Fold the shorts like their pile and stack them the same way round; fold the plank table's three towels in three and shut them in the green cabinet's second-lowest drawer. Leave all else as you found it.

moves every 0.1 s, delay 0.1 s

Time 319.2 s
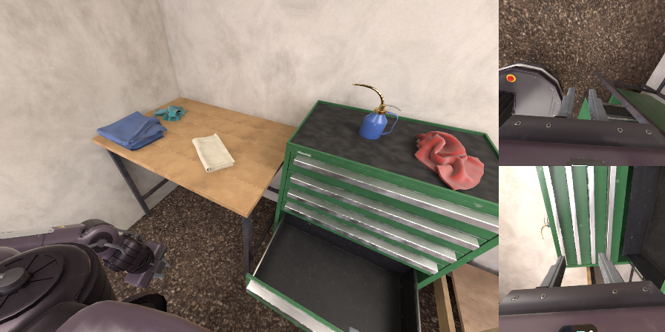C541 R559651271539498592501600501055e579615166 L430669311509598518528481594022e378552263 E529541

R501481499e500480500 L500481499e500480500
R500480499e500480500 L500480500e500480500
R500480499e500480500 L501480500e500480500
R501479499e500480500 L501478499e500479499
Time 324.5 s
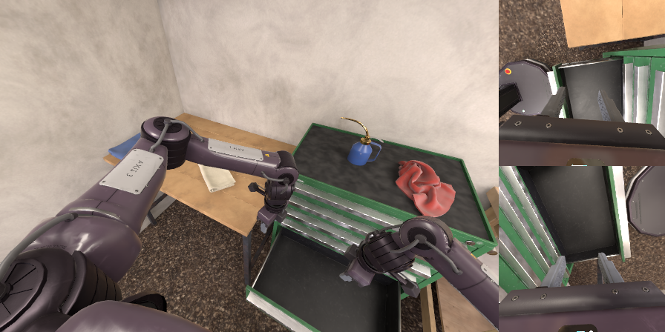C541 R572658310498598520433513427055e610592233 L518658347495600508568498574055e454559333 E529541

R469498519495502505500e486483536 L515497505500503501500
R474499515496502504500e486486529 L511498504
R479499511497501504500e488488522 L509498503500501500500
R488499506e493493512
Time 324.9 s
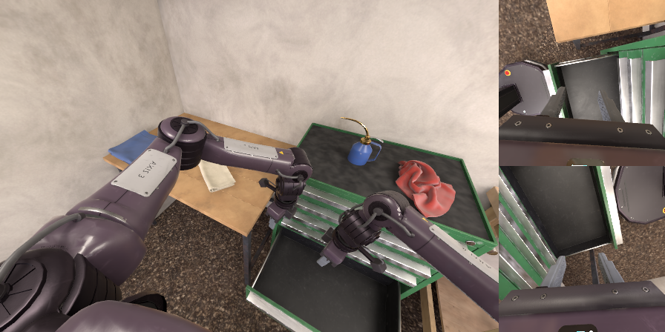C541 R558658319491599512430502429055e604585249 L525657350493600507570499571055e463559332 E529541

L501499499
hold
hold
hold
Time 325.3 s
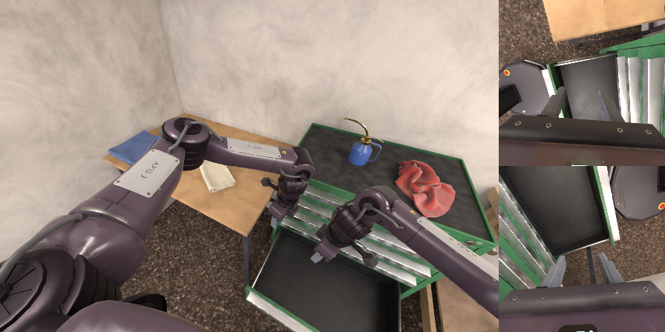C541 R555658321489599511429500429055e602583252 L526657350494600507571499571055e464559332 E529541

hold
R499499499
R499498498
hold
hold
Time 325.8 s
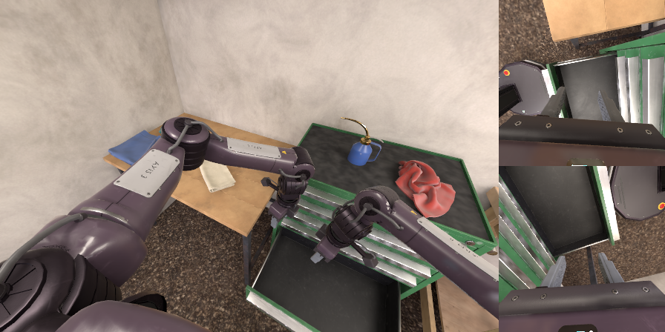C541 R555658320489599511430500429055e602583252 L526657350494600507571499571055e464559332 E529541

hold
B500502500
B500508499
B500516499
B501524499
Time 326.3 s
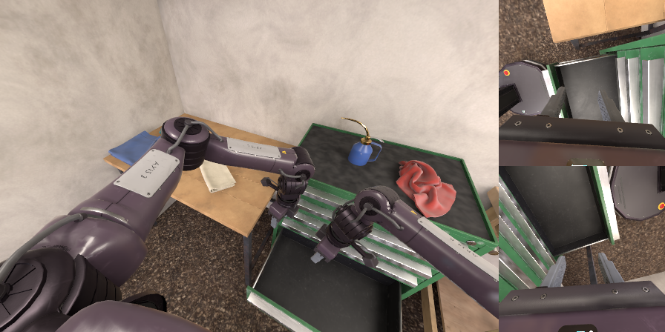C541 R555658321489599511430500429055e602583252 L525657350493599507571499571055e463559332 E529541

B501532498
B501539498
B501545497
B501551497
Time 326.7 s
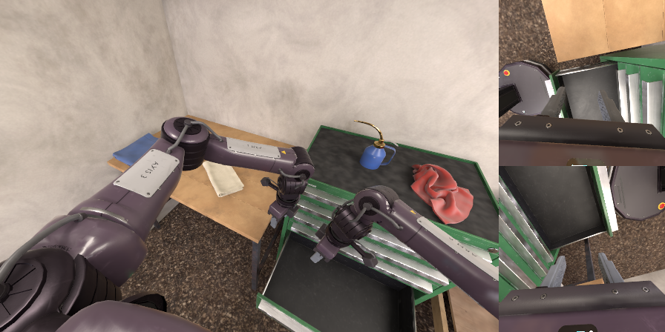C541 R555658321489599511430500429055e604583251 L526657350493600507571499571055e465559331 E529541

B501555497
B501559497
B502561496
B502563496
